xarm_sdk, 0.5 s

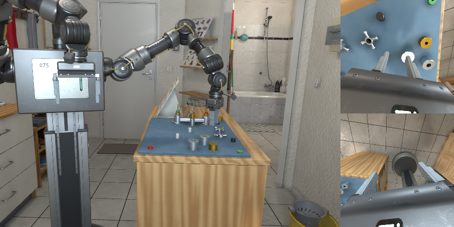R 453 61 1144, 0 0 -100, 0 -100 0, 110. L 222 691 977, 0 -1 -100, 64 -77 1, 45. Base. Camera 1364 55 1292, -92 33 -21, 33 94 3
right.set_servo_cartesian([452.6, 60.8, 1144.3, 180.0, -0.1, 0.0])
right.set_gripper_position(850)
left.set_servo_cartesian([221.8, 690.6, 977.3, 179.7, 0.5, 39.9])
left.set_gripper_position(348)
base.move(0.0, 0.0, 0.0)

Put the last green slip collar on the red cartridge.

right.set_servo_cartesian([452.7, 60.7, 1144.2, 180.0, 0.0, 0.0])
left.set_servo_cartesian([338.1, 726.0, 947.5, 179.7, 0.2, 39.9])
base.move(0.1, 0.0, 0.0)
